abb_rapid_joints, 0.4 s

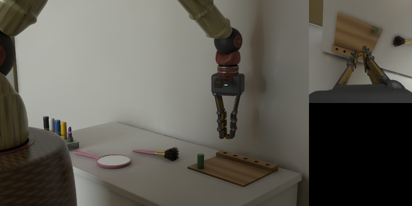R joints 7 38 27 66 -1 48 -28, 736 -91 112, 2 -1 -100, -36 93 -2, 15. Torso joints 248. Base. Camera -308 -874 477, 67 71 -21, 73 -69 -1
MoveAbsJ [7.2,38.2,26.8,65.6,-0.8,48.0,-27.8], vmax, fine, tool0;
g_MoveTo 15.1;
Set_torso [247.9];
Set_base [0.0,0.0,0.0];

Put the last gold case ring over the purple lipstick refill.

MoveAbsJ [-1.7,28.9,30.7,75.5,-0.8,44.0,-31.3], vmax, fine, tool0;
g_MoveTo 8.8;
Set_base [-0.1,0.1,0.0];
